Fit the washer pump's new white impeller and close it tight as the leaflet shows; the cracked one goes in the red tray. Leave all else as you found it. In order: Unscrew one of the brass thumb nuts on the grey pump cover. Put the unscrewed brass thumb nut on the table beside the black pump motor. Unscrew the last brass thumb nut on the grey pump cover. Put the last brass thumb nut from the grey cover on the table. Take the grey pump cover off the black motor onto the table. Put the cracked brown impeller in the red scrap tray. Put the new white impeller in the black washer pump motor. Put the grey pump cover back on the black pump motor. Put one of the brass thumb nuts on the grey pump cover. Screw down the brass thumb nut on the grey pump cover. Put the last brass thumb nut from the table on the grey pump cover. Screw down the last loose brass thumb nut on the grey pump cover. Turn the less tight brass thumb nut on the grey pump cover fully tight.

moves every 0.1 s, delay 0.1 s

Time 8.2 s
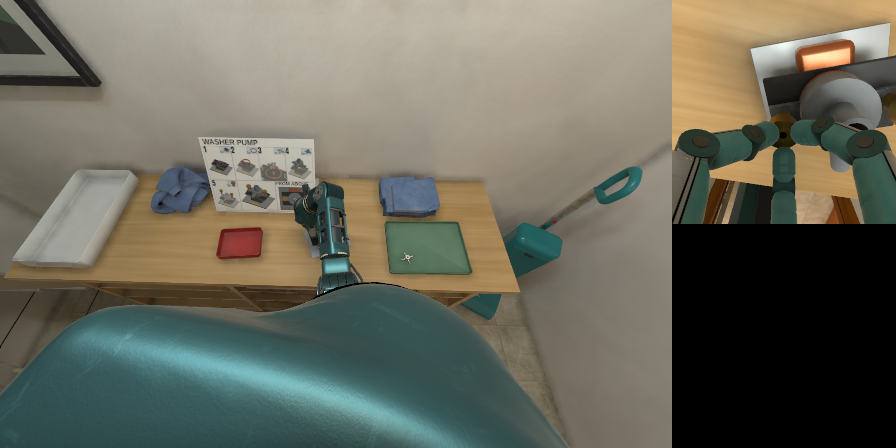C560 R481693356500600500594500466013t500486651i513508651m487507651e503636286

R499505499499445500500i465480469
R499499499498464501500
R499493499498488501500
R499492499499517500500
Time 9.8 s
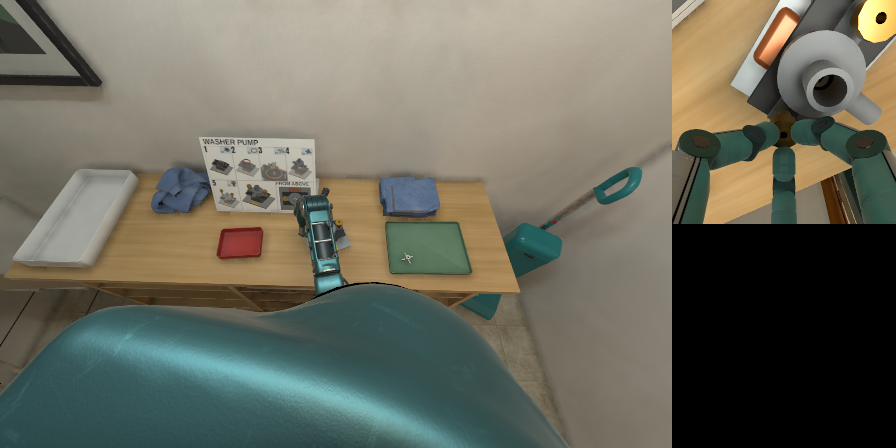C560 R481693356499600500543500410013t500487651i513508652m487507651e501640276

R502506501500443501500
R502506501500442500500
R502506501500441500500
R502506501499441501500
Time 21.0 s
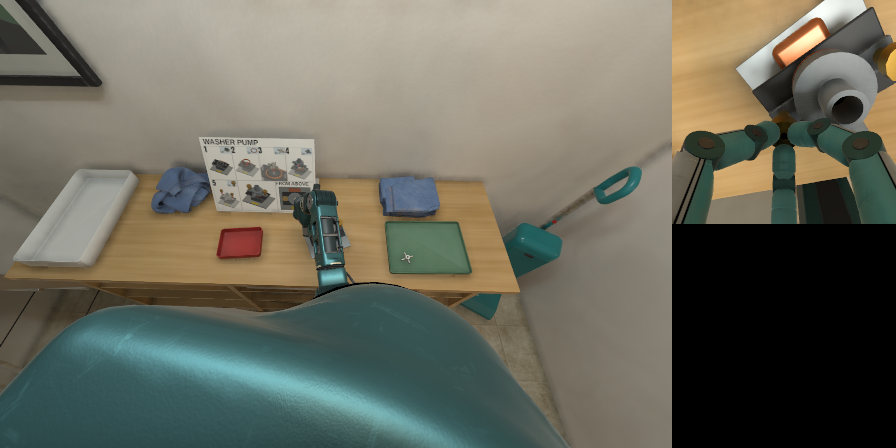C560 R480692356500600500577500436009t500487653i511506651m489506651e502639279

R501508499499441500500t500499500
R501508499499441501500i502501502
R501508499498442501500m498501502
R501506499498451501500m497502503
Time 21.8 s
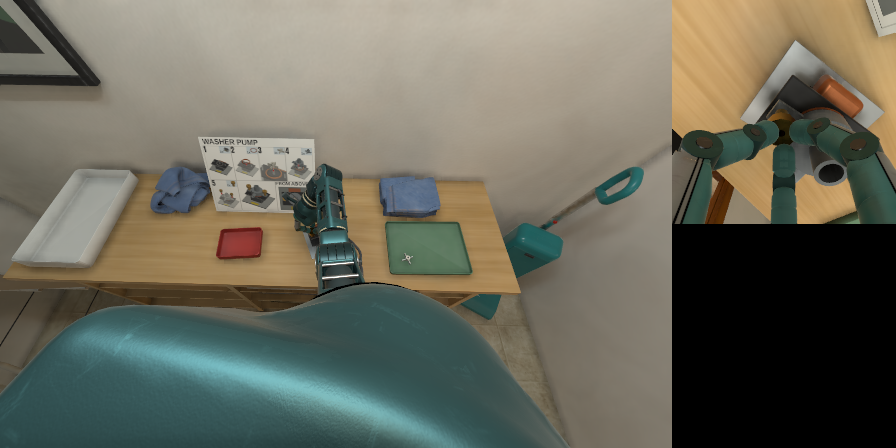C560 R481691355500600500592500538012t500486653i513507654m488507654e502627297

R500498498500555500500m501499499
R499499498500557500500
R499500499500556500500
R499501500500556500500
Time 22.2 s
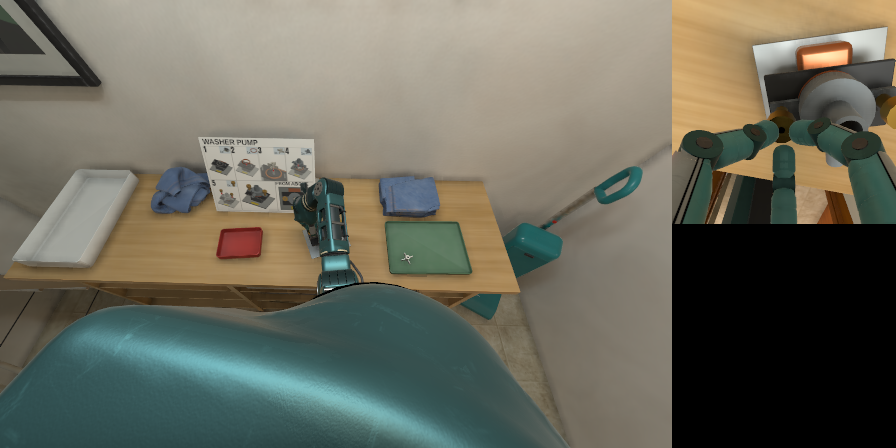C560 R480691356500600499592499460012t500486653i512507653m488507653e503636285

R499501500501556500500t500501500
R499503500501548500500
R500508499501526500500
R500511499500500500500
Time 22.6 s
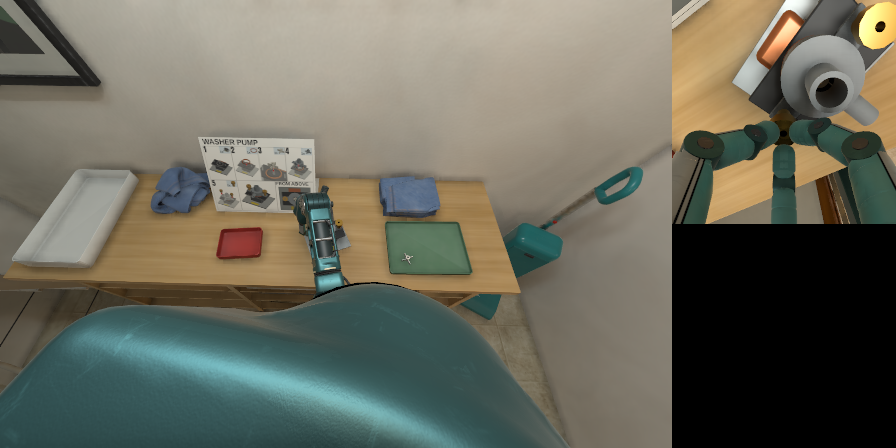C560 R480691355499600500542500409011t500487653i512507653m488507653e501640276

R501509499500472499500
R501509499499454499500i499500500
R501509500499445500500
R501509500499442500500i500500501
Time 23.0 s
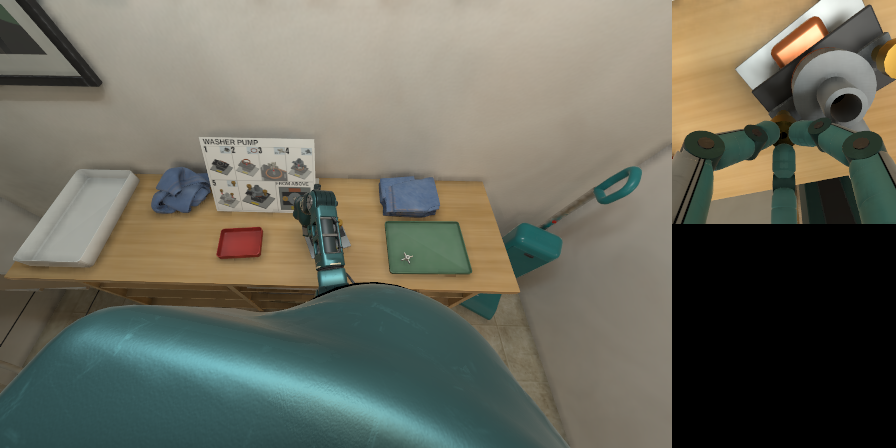C560 R480692356500600500569500428009t500487653i512507652m490506652e502639279

R501509500499442500500
R501509500499442501500m498501501
R501509500499442501500m498501502
R501506499498448501500
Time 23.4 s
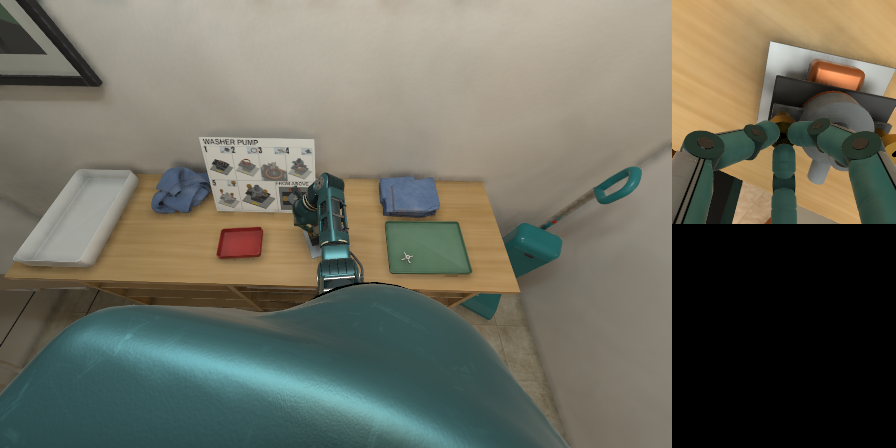C560 R480692357500600501599500513009t500486653i511506651m490506651e503633292

R501500499498469501500i501501502m497502502
R501495499498496500500m496502502
R501495499499525500500i502501502m496502502
R500496499500546500500i501500500m499500500
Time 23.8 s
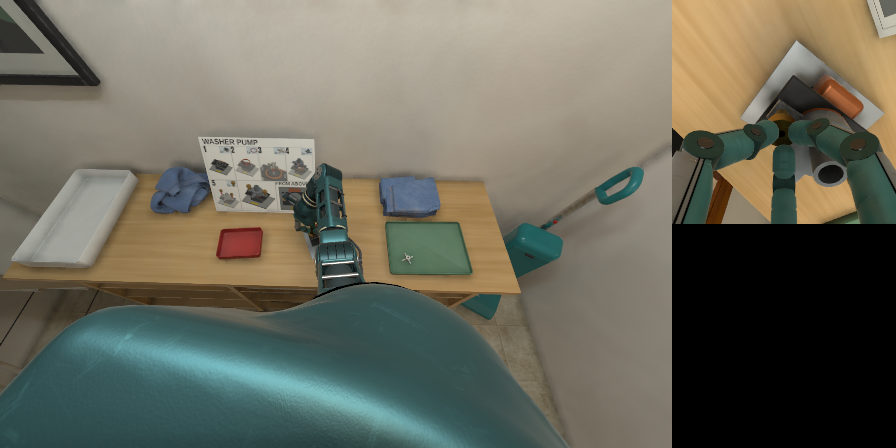C560 R481691355500600500592500540011t500486653i512507653m487507653e502627297

R500499497500555500500m501499500
R500499498500557500500
R499500500500557500500
R499501500501557500500
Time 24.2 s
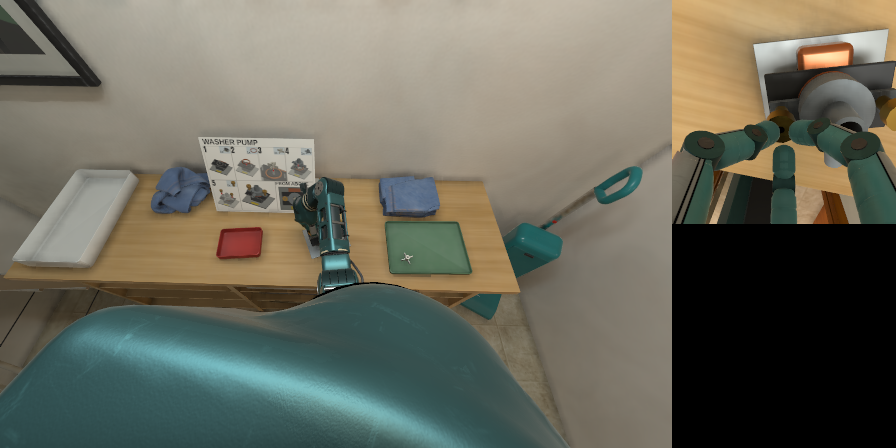C560 R481691356500600499592499462011t500487653i512507653m488507653e503636286

R499501500501556500500
R499502499501549500500
R499507499501528500500
R500512500500503500500
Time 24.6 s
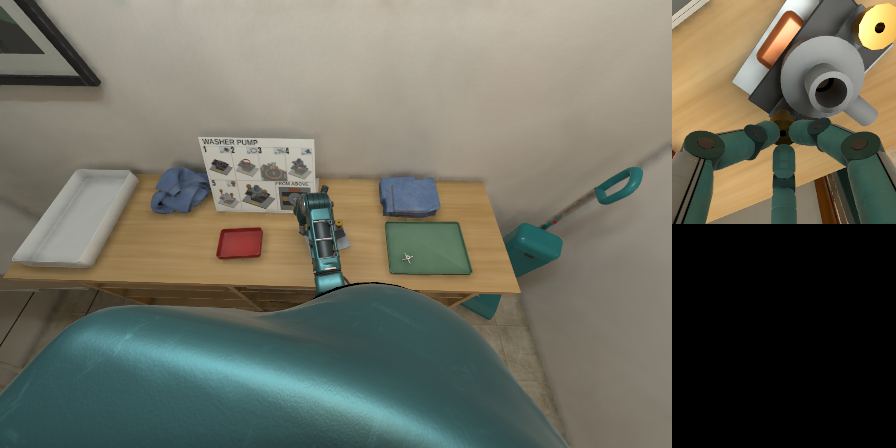C560 R480691355499600500542500409011t500487653i512507653m488507653e501640275

R500510500499475499500
R501509499499455499500
R501509500499445500500
R501509500499442500500
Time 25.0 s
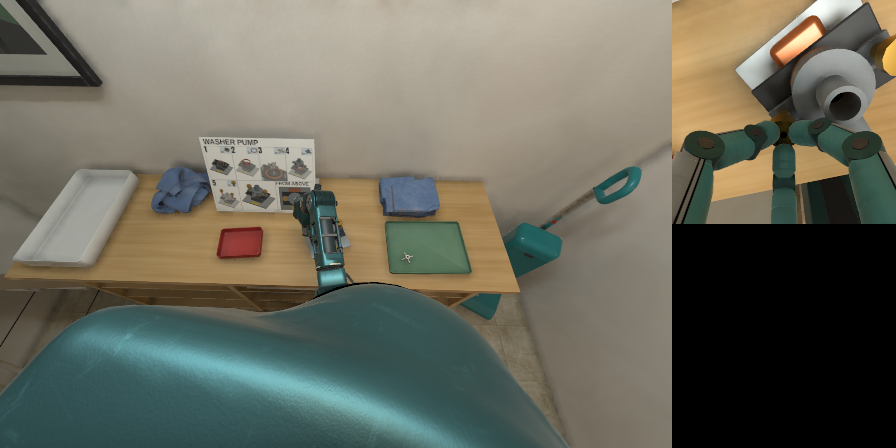C560 R480692356500600500575500433010t500487653i512507652m489506652e501639279

R501509500499442501500i500500501
R501509500499442501500
R501509500499442501500
R501509499499447501500m498501501
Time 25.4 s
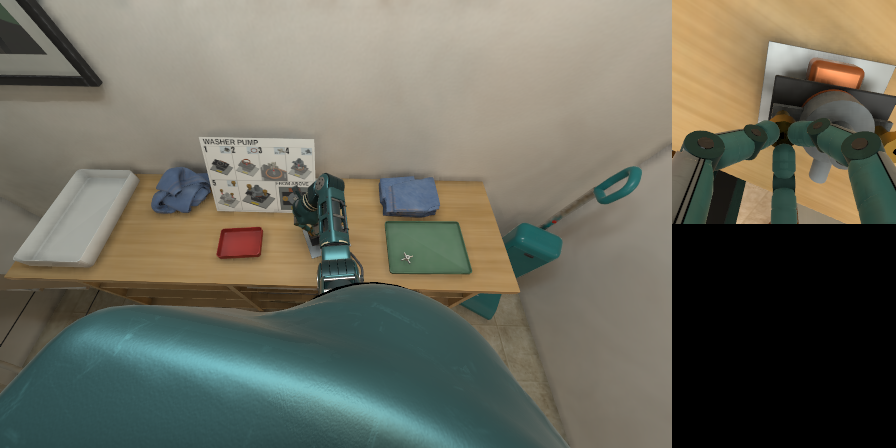C560 R480692357500600501599499511009t500486653i511506652m490506652e503633291

R500508499498467501500
Rm497502502
Ri502501502
R501508498499499500500
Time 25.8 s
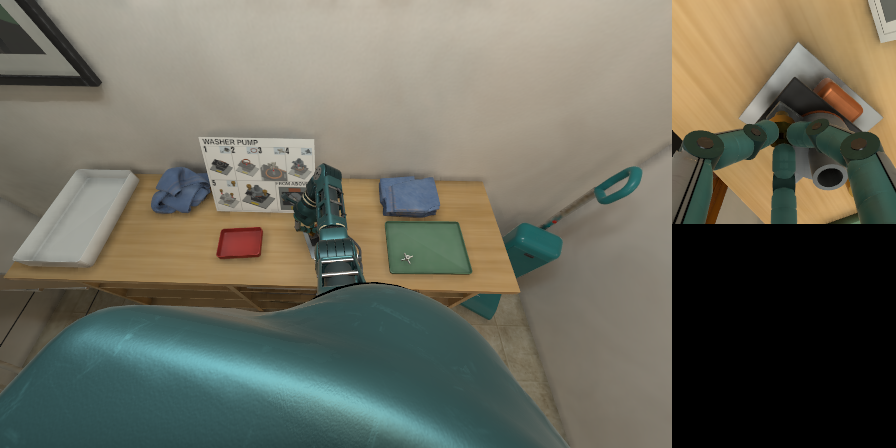C560 R480692356500600500588500548009t500486653i510506651m490506651e502626300

Rt500501499
Ri503502502m496502503
R501507498
R501501498m495503503
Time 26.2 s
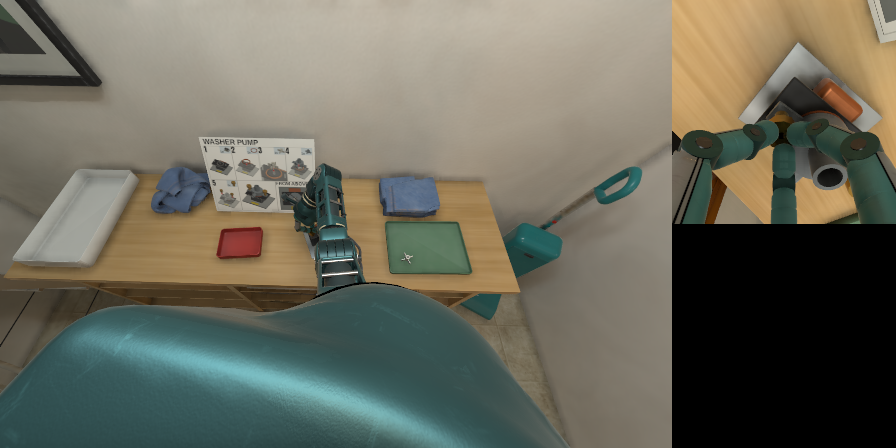C560 R480692356500600501588500548009t500486653i510506652m490506651e502626300

R501496499499504500500i504502503
R501495500499525500500m495503503
R500497499500545501500i501500500m499501500
R500499498500555501500i498499499m502499499
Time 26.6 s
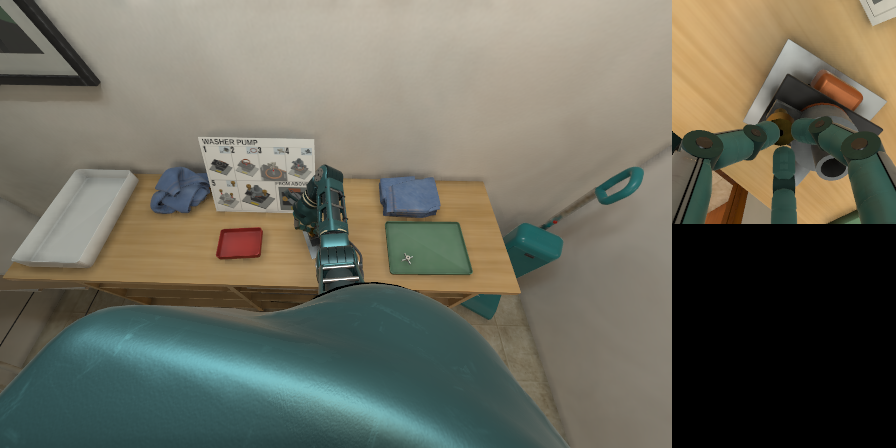C560 R481691355501600500597500525014t500487652i514508654m485508654e502628295

R500499498500556500500i498499498m503498498
R499499499500556500500
R499500500500557500500
R499501500500557500500t500500501
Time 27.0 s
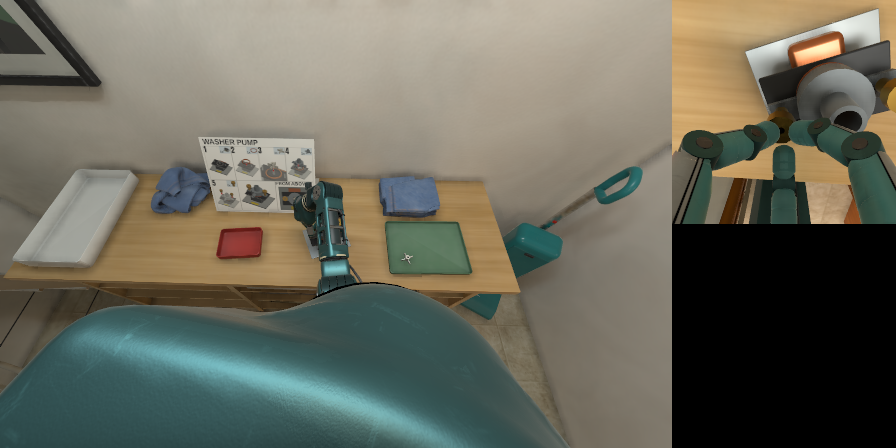C560 R481691355500600499584499446011t500487652i512507652m488507653e503637283

R499502500501551500500
R499507499501531500500
R499512499501506500500
R500510499500477499500
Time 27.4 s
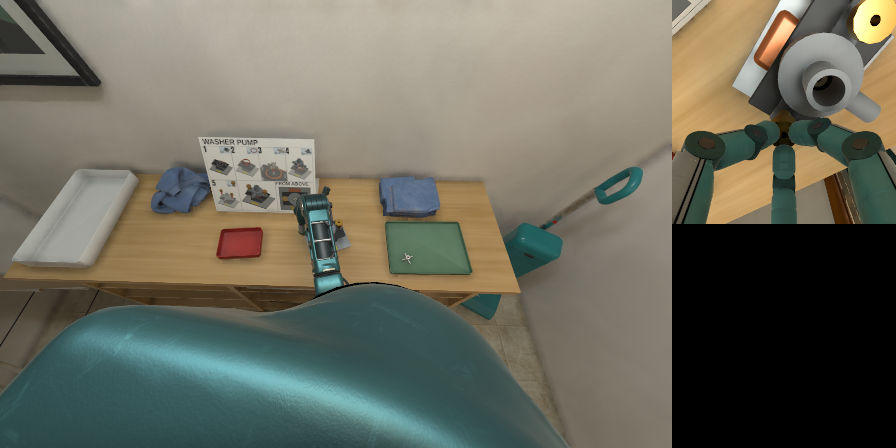C560 R480692356499600500540500408010t500487653i512507652m489507652e501640275

R501509499499456499500i500500501
R501509500499446500500
R501508500499443500500
R501508500499441500500m498501502
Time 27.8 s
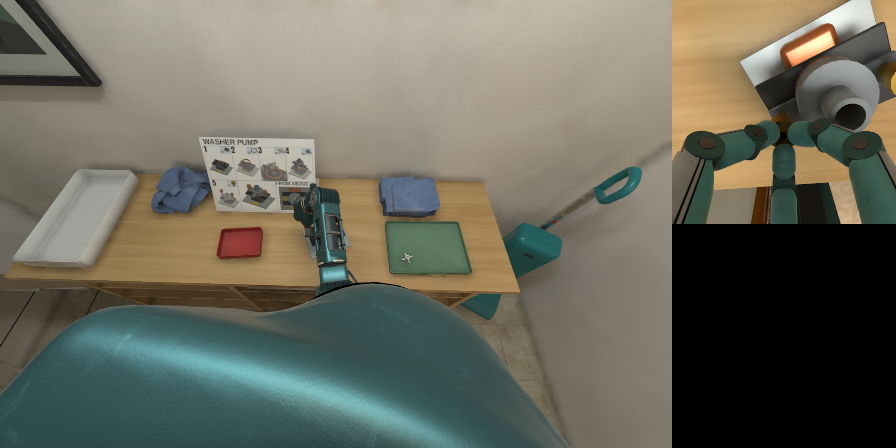C560 R480692356500600501586500448009t500487653i511506651m490506651e502639280

R501509500499441500500t500500499
R501509500499442501500i501501502
R501507500498446501500m497502502
R501501499498465501500m497502503
